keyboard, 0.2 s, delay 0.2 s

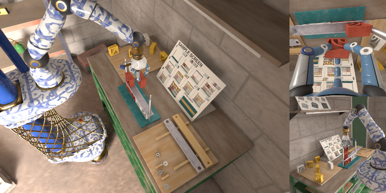R -26 789 712, 4 100 2, 9 -2 100, 40, tips 0 -27 146, 23 14 146, -26 15 148. Base. Camera 992, 0 81 58, 100 0 0

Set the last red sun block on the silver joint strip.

> a14 f10 s7 x15
